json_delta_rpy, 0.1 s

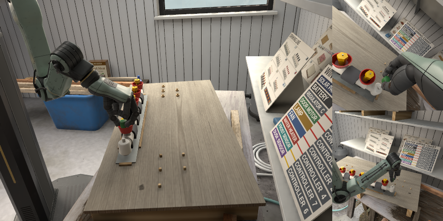R 360 -339 871, 1 1 -100, 97 -23 1, 14, tips 20 38 149, 31 71 151, 8 71 149, -14 52 68. Base. Camera 346 -1098 1264, 19 88 -44, 97 -24 -7

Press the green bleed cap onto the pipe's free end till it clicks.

{"arm": {"position": {"x": -1.6, "y": -0.7, "z": -6.2}, "grip": 0.00}}
